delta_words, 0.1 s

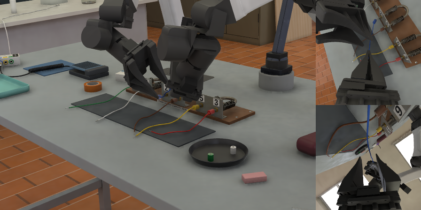R -8 392 1228, 68 45 -58, 73 -44 52, 40. L 23 362 1190, -38 75 54, 92 38 13, 1. Camera 1293, -1 33 94, 100 4 0

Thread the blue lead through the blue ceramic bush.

R right 5 down 2 away 6 tipaway 6 cw 3 tipleft 3 L right 1 up 6 near 3 tipaway 1 cw 3 tipleft 4 close 1
